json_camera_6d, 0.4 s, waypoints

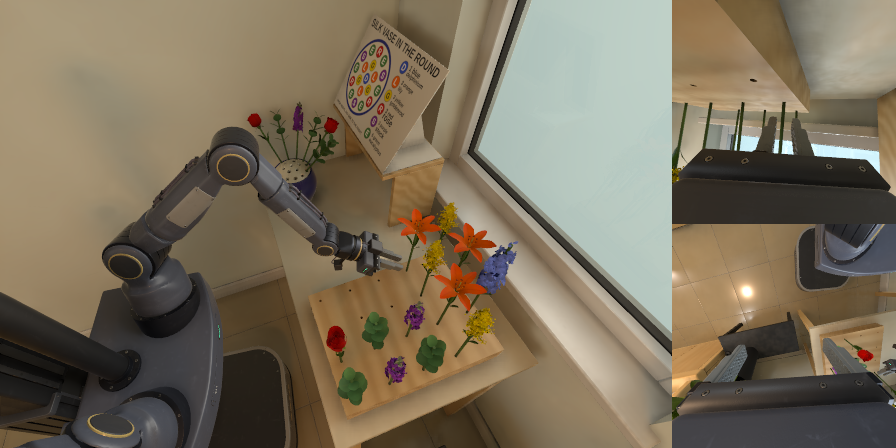R -133 343 244, 6 63 78, -20 -75 63, 110. L 173 109 886, 89 31 32, 4 -78 63, 21. Base. Camera 806, -6 -63 -77
{"right": {"position": [-0.133, 0.343, 0.244], "rotation": [-0.978, 0.191, -0.085, -0.201, -0.753, 0.626], "gripper": 0.110}, "left": {"position": [0.173, 0.109, 0.886], "rotation": [-0.447, 0.545, 0.709, 0.043, -0.779, 0.626], "gripper": 0.021}, "base": [0.000, 0.000, 0.000]}

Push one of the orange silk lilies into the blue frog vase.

{"right": {"position": [-0.133, 0.343, 0.244], "rotation": [-0.978, 0.190, -0.085, -0.201, -0.754, 0.626], "gripper": 0.110}, "left": {"position": [0.207, 0.116, 0.892], "rotation": [-0.447, 0.545, 0.709, 0.043, -0.779, 0.626], "gripper": 0.000}, "base": [0.000, 0.000, 0.000]}
